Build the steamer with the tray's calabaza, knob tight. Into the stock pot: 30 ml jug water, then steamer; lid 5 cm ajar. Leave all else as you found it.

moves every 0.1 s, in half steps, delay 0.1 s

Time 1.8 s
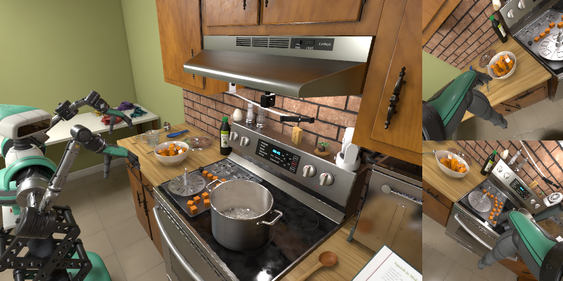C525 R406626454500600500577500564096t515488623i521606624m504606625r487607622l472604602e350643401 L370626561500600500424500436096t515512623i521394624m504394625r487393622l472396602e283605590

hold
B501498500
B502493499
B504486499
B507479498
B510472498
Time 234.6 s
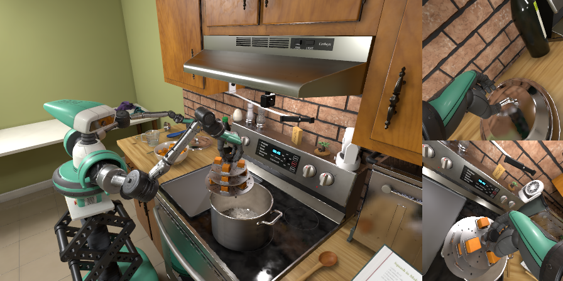C525 R516617454499600501592501539018t514530624i522564625m504563625r487559621l472561609e435623425 L464676663529595508408531474034t515478624i521429625m504428625r487428621l473425609e349632622

R545506449497520497500 L496498502
R523514474497512497500
R509510491
hold
R497492503499500498500
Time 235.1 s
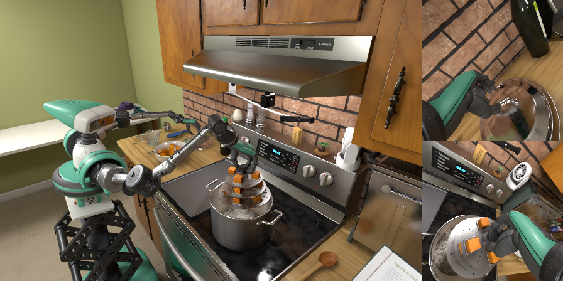C525 R525620444499600500596501527018t515530624i522564625m503562624r487559621l472561609e436621427 L464676663529595508408531474034t515478624i521429625m504428625r487428621l473425609e349632622

hold
R496492502
hold
hold
hold
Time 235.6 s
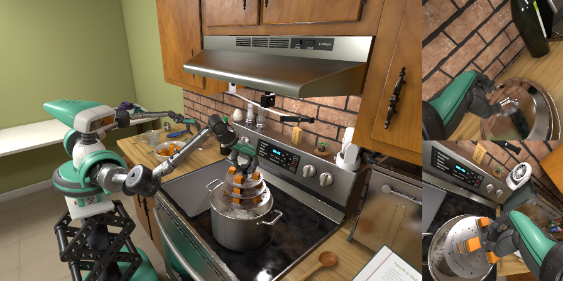C525 R525620444499600500596501527018t515530624i522564625m503562624r487559621l472561609e436622426 L463676663529595508408531474034t515478624i521429625m504428625r487428621l473425609e349632622

R495490502 L496498502
R493488503 L495498502
R493488503
hold
hold
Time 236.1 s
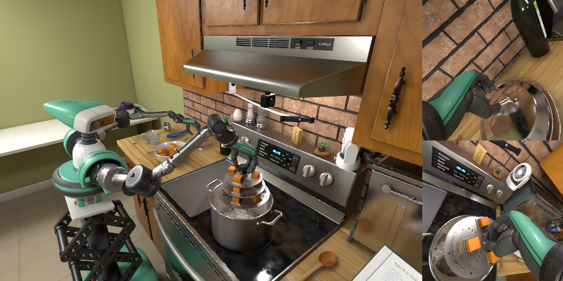C525 R525620444499600500596501527018t515530624i522564625m503562624r487559621l472561609e436622426 L463676664529595508408531474034t515478624i521429625m504428625r487428621l473425609e349632622

hold
hold
hold
hold
Rt503523492i498483494
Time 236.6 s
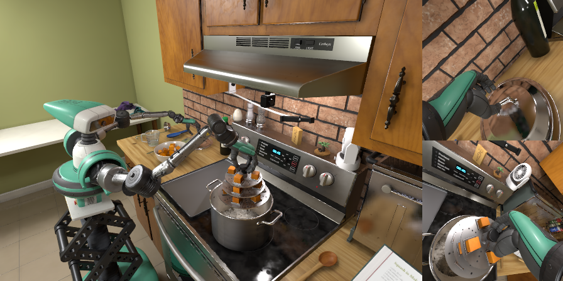C525 R525620444499600500596501527018t515530624i522564625m503562624r487559621l472561609e436622426 L463676664529595508408531474034t515478624i521429625m504428625r487428621l473425609e349632622

hold
hold
hold
hold
hold
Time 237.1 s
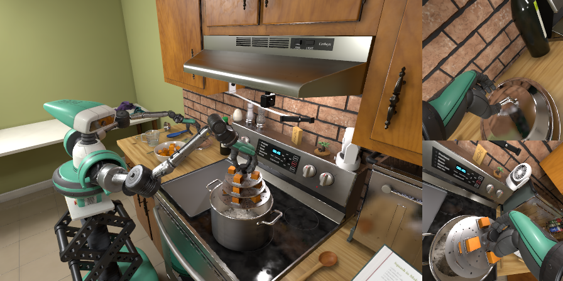C525 R525620444499600500596501527018t515530624i521564625m503562624r487559621l472561609e436622426 L463676664529595508408531474034t515478624i521429625m504428625r487428621l473425609e349632622

hold
hold
hold
hold
hold
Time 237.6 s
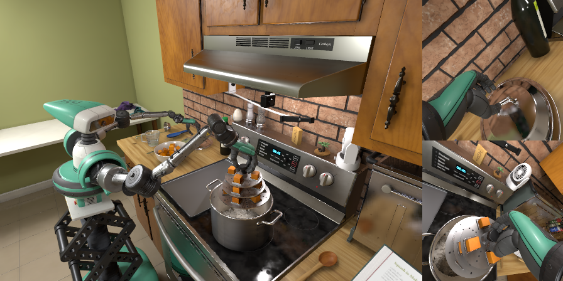C525 R525620444499600500596501527018t515530624i521564625m503562624r487559621l472561609e436622426 L463676664529595508408531474034t515478624i521429625m504428625r487428621l473425609e349632622

hold
Rt502523492m501492496
hold
hold
hold
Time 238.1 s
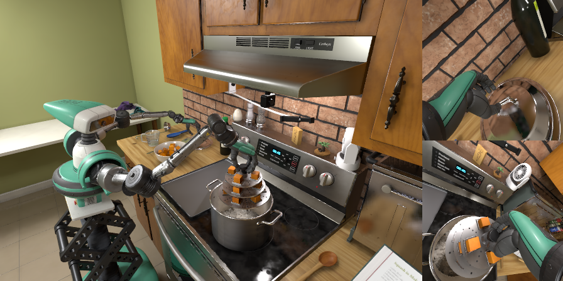C525 R525620444499600500596501527018t514530624i521564625m504562624r487559621l472561609e436622426 L463676664529595508408531474034t515478624i521429625m504428625r487428621l473425609e349632622

hold
hold
hold
R487502506
R479520512
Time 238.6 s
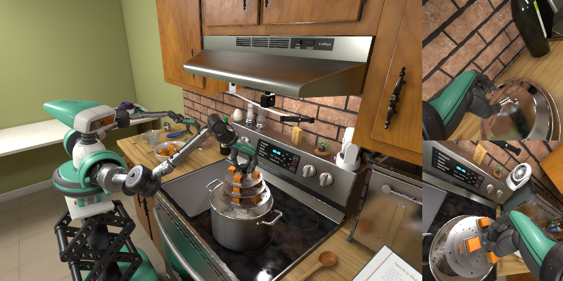C525 R525620444499600500596501527018t514530624i521564625m504562624r487559621l472561609e435622426 L463676664529595508408531474034t515478624i521429625m504428625r487428621l473425609e349632622

R480550509
R489572505
R494588501
R496590500
R494590501
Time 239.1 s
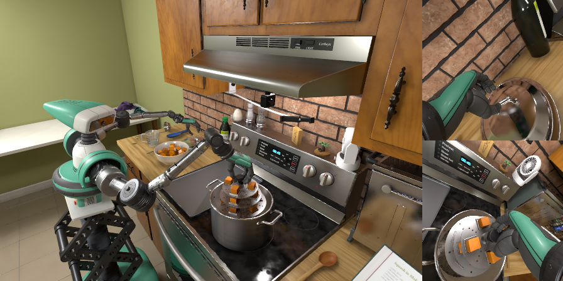C525 R522638446499600500596501527018t514530624i521564625m504562624r487559621l472561609e430635416 L463676664529595508408531474034t515478624i521429625m504428625r487428621l473425609e349632622

R495586502
R495580502
R496570502
R496548500
R496524500
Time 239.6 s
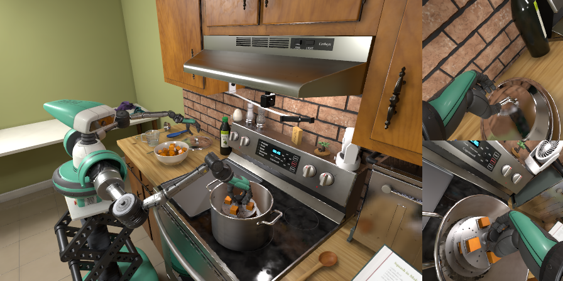C525 R522661446499600500596501527017t514530624i521564625m504562624r487559621l472561609e425644412 L463676664529595508408531474034t515478624i521429625m504428625r487428621l473425609e349632622

R496508500
Rt502524492i500482494m501491496r500498500l501498500
hold
L500498500
hold
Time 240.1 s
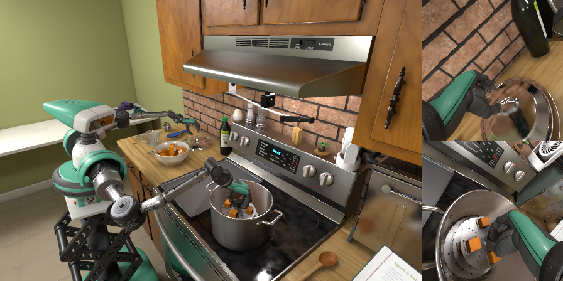C525 R522663446499600500596501527016t514531624i522563625m504562624r487558621l473559609e424644411 L463676664530595508408531474034t515478624i521429625m504428625r487428621l473425609e349632622

hold
hold
hold
R500498500
hold
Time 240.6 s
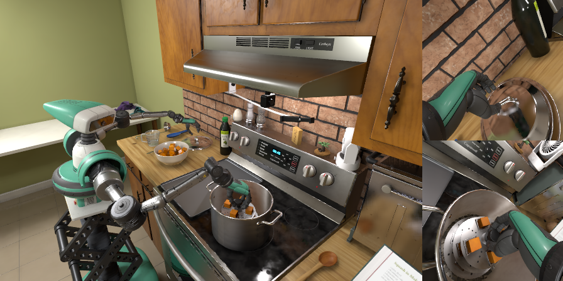C525 R522663446499600500596501527015t514531624i522562625m504561624r487557621l473559609e424644411 L463676664530595508408531474034t515478624i521429625m504428625r487428621l473425609e349632622

hold
hold
hold
Rt504523492i498483494
hold
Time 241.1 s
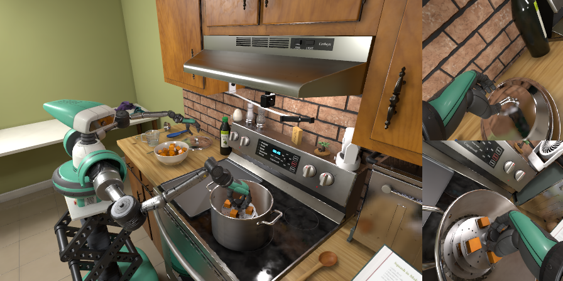C525 R522663446499600500596501527015t514531624i522562625m504561624r487557621l473559609e424644411 L463676664530595508408531474034t515478624i521429625m504428625r487428621l473425609e349632622

hold
hold
hold
hold
hold
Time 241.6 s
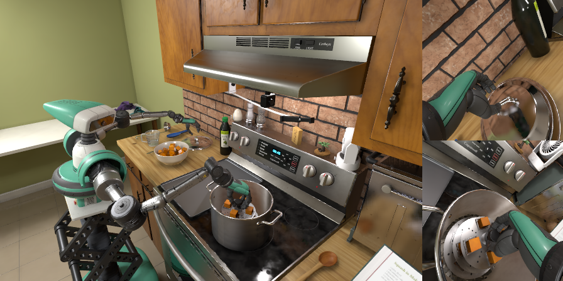C525 R522663446499600500596501527015t514531624i522562625m504561624r487557621l473559609e424644411 L463676664530595508408531474034t515478624i521429625m504428625r487428621l473425609e349632622

hold
hold
hold
hold
hold
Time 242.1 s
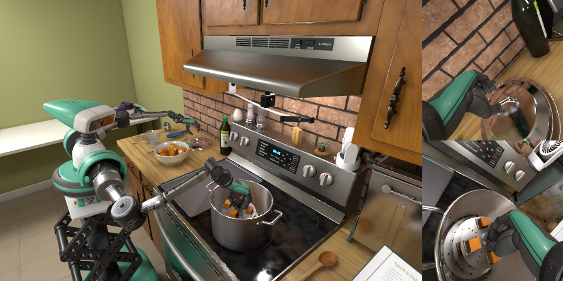C525 R522663446499600500596501527015t514531624i522562625m504561624r487557621l473559609e424644411 L463676664530595508408531474034t515478624i521429625m504428625r487428621l473425609e349632622

hold
hold
hold
hold
hold
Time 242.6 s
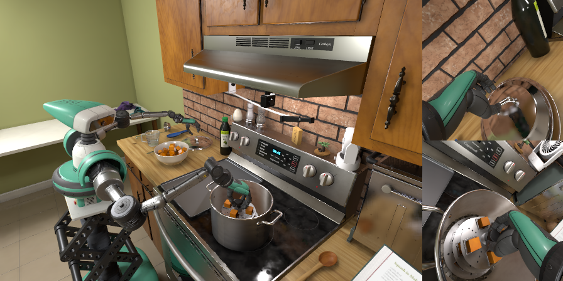C525 R522663446499600500596501527015t514531624i522562625m504561624r487557621l473559609e424644411 L463676664530595508408531474034t515478624i521429625m504428625r487428621l473425609e349632622

hold
hold
hold
hold
hold
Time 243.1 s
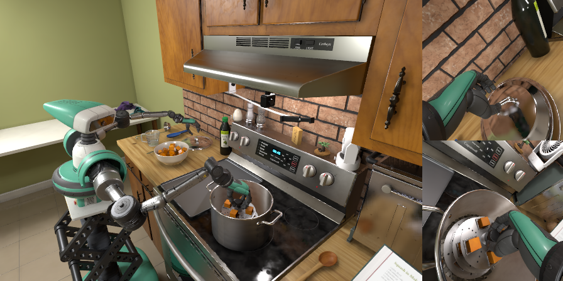C525 R522663446499600500596501527015t514531624i522562625m504561624r487557621l473559609e424644411 L463676664530595508408531474034t515478624i521429625m504428625r487428621l473425609e349632622

R500502500t502514496i499489497m500494498 L501514502t500499500i500499500r500501500l500502500
R500500500t500502500i500498500m500499500 L502530505t500495499i500501500m500501500
Rt500499500i500501500m500501500r500501500l500501500 L508548507t500499500
Rt500498500i500501500m500502500r500502500l500502500 L511556506t500497500i501500500
Rt500498500i500502500m500502500r500503500l500503500 L511552506t500502500i500500501
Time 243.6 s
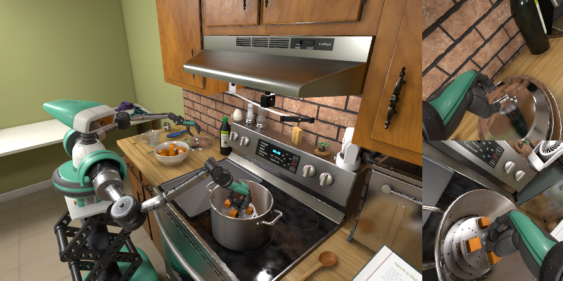C525 R522663446499600500596501527019t514529624i522564625m504562624r487558621l473559609e424644411 L464683665529595508408531474031t515475624i521429625m504429625r487429621l473427609e352638620

Rt500498500i500502500m500503500r500503500l500503500 L511536504t500502500
Rt500493500i500507500m500508500r500510500l500509500 L505518502i500501500
Rt500489500i499511500m500513501r500513500l499517500
Rt501490500i499510500r500511500 L498500501
Rr501509500l500509499
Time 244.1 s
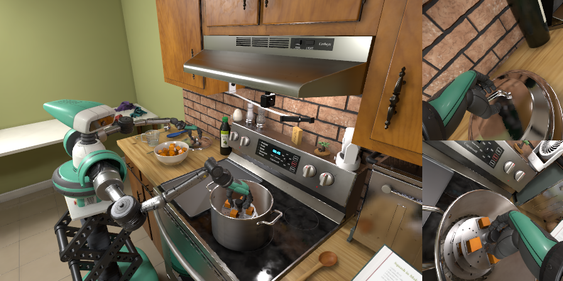C525 R522663446500600500596500527038t514520624i521574625m504574625r487569621l472574610e424644411 L466689665529595508408531474032t515477624i521430625m504429625r487429621l473427609e355642619

Rr500511500
R500500500r500509500
Rl500501500
Rr500501501
L502498499
